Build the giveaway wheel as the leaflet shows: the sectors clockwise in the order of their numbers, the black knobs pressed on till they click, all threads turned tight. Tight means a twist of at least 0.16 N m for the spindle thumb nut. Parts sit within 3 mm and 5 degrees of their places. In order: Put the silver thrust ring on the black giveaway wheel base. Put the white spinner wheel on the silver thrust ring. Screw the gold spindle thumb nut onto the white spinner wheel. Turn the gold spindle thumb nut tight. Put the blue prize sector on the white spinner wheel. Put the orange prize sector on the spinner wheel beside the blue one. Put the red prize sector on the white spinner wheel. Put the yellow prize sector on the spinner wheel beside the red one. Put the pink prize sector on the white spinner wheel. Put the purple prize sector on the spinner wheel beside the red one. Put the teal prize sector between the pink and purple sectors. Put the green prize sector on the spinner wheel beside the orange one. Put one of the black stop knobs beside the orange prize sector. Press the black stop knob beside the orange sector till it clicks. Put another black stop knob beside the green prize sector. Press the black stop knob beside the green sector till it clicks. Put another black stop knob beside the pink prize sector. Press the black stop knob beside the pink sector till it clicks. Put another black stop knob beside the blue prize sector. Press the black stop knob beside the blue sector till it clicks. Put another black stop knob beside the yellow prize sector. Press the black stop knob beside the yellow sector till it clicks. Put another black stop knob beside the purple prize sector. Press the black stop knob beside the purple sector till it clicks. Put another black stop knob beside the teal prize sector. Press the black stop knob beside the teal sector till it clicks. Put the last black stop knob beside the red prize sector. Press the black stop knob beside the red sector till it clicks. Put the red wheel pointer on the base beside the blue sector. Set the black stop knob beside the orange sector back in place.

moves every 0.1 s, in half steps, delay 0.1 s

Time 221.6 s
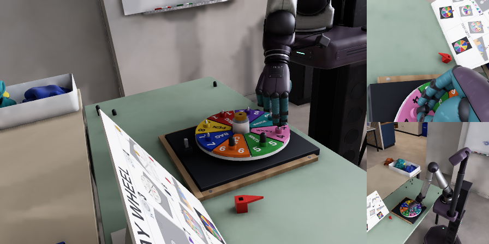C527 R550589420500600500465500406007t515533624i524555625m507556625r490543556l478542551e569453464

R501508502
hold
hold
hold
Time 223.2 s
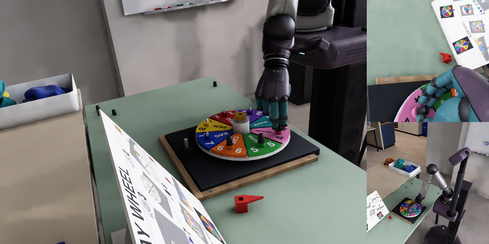C527 R549590419500600500465500406020t514527624i524561625m507563625r490542556l478541552e572454461

Rt501499500i500506500m500505500r500498507l501498505
Rr500499504l500500503
Rl500500503
Rt500501500r500500502l500500502
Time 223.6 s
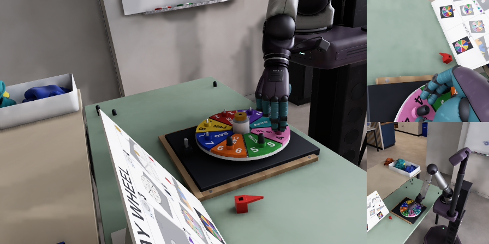C527 R549590419500600500465500406026t515526624i524567625m507567625r490540563l478540557e572454461

Rr500500502
R501494502r500500502l501500501e511498497
R501478502r500500502l501500501e524486511
R498462499r500500502e534476526
R490462485l500499501e527482522
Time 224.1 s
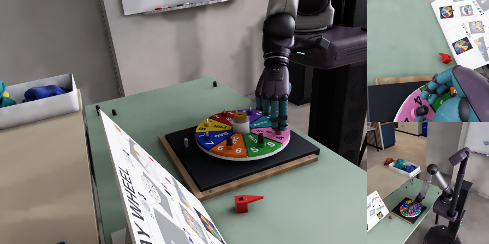C527 R549588419500600500465500406026t515526624i524567625m507567625r490540565l479540559e575452462

R479476471e516496502
R481492472e508506486
R487504482e506510479
R495510495e507512475
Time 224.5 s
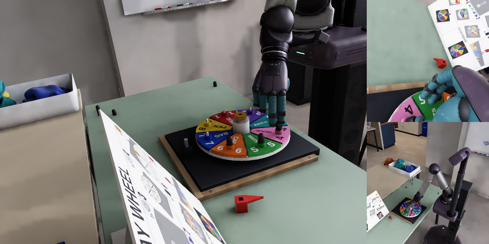C527 R546585414500600500465500406026t515526624i524567625m507567625r490540566l479539559e577452462

R499514502e508514473
R501518504e509516469
R502520507e509518467
R502518507
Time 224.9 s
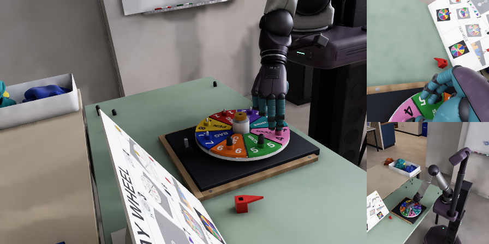C527 R546587414500600500465500406025t515528624i524567625m507567625r490540566l479539559e579453458

R500516506
Rt500498501
Rt500497501
hold
Rt499496502
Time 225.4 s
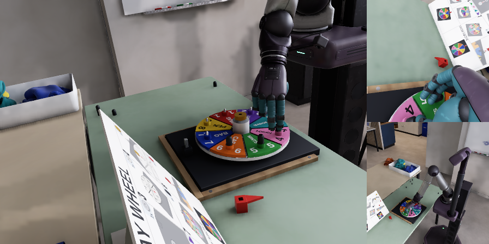C527 R546587414500600501465501406024t515528624i524567625m507567625r490540566l479539559e579453458

R501508504
R501496502t499495502
R497478503e517488515
R490454506498502501500t499494501
R467442520498508501500
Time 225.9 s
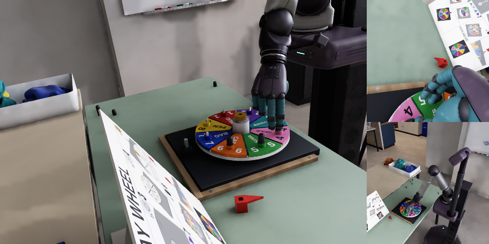C527 R546585414500600501465501406028t515524625i524567625m507567625r490540566l479539559e581452460

R430452540498518501500t500501499
R399474556500526500500t501503499
R380494566500532500500
R375502568500532500500
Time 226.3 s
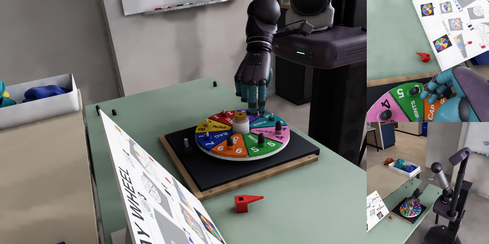C527 R533579421500600500454500411027t515525625i524567625m507567625r490540566l479539559e576449468

R372506572500532500500t500501500
R372508572500532500500
R372510572500532500500
R374510570499532502500
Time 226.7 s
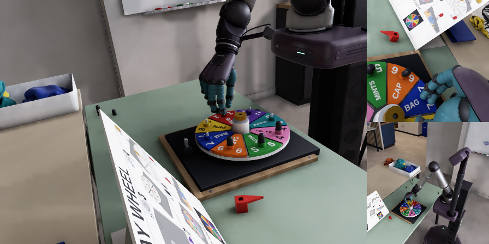C527 R512580432501600500439500421026t515526625i524567625m507567625r490540566l479539559e567452467

R373510572499532502500
R373512572499534502500e429528517
R373512572500534500500
R374510570500532500500
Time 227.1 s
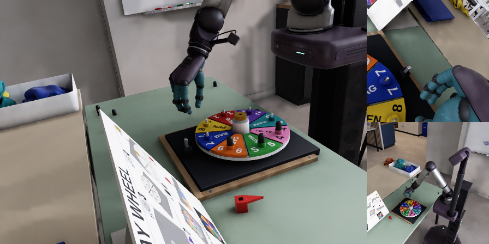C527 R491583443500600500425500434026t515526625i524567625m507567625r490540566l479539559e556456469

R374510570500532500500
R374510570499532502500
R372510572501532502500
R372510572501532502500
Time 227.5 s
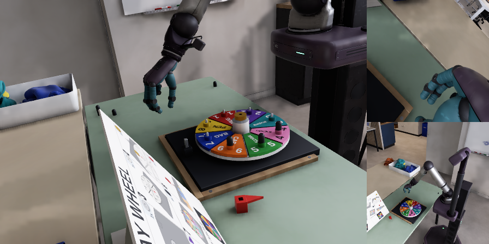C527 R470585454500600500415500448026t515526625i524567625m507567625r490540566l479539559e545462472

R372510570499532502500
R374514570499534502500
R375516568499534502500
R376524569500532500500
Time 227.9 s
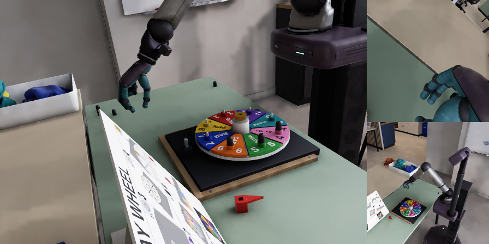C527 R449587465500600500406500465026t515526625i524567625m507567625r490540566l479539559e535472472

R377530567500532500500
R392542559500528500500
R414554548501522502500e448596487
R443552532501516502500
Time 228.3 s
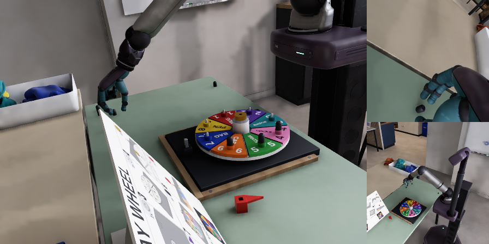C527 R431593474501600500402501480026t515526625i524567625m507567625r490540566l479539559e525487469

R470536517
R490516507499504502500
hold
hold
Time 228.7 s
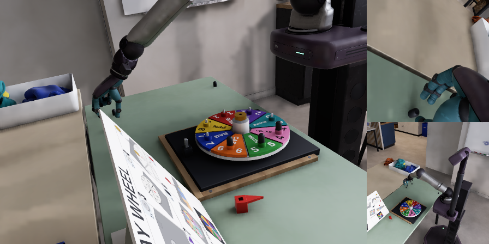C527 R427598477500600500401500484026t515526625i524567625m507567625r490540566l479539559e522493468

R502498501
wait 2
R502518501
R502536501t500505500i500496500m500495500
R503548503
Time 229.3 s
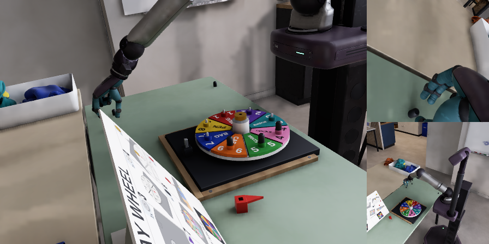C527 R427599476500600500401500483026t515527625i524567625m507567625r490540566l479539559e521494469

R503542503t500505500i500496500m500495500
R503526503t500505500i500496500m500494500
R502512501t500505500i500496500m500495500
Rt500505500i500495500m500494500
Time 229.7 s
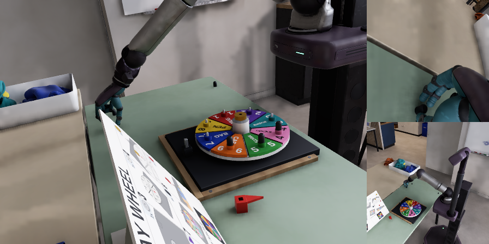C527 R427605477500600500401500484012t515533625i524562625m507560626r490540566l479539559e519496471

Rt500501500i500495500m500499500
Rt500500499i500495500
Rt500506498i499499499m499497498
Rt501511497i499498499m499494498r500500498l500500498
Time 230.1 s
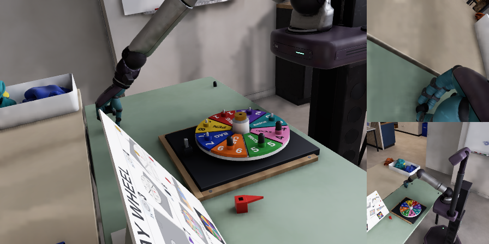C527 R427606476500600500401500484009t515533625i524557626m507558626r490540566l479539559e519497471

Rt501512497r500500497l501500497
Ri499496498m500495498r500500497
Rt500509497r500500497l501501497
R501484502i499495498r500500497
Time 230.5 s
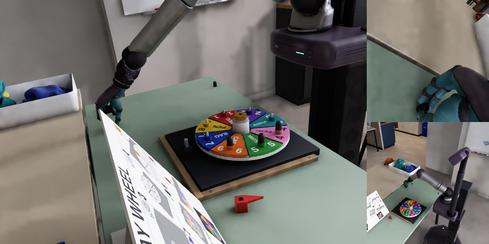C527 R427606476500600500401500484007t515536624i524559625m506557626r490540563l479539557e519497471

R501454502m500495498r500500497l500500498
R515428492500498500500t500510497r500500497l500500498e531454480
R541414472500492500500l500500498e546430478
R570422451500486500500r500501497l500501498e557414481
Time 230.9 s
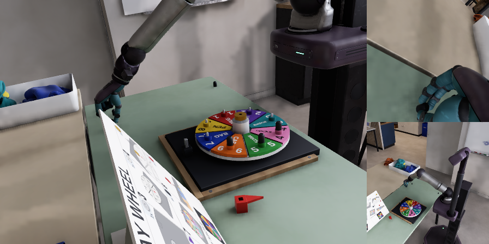C527 R428599476500600500401500483007t515536624i524559625m506557626r490540559l479540554e523490469

R593438435500482500500t500511497l500501498e562410488
R607454424498480499500t500512496i499494498m500494497e564412495
R614466420500478500500t501513496m500493497r499501499l500501499
R617472419500478500500
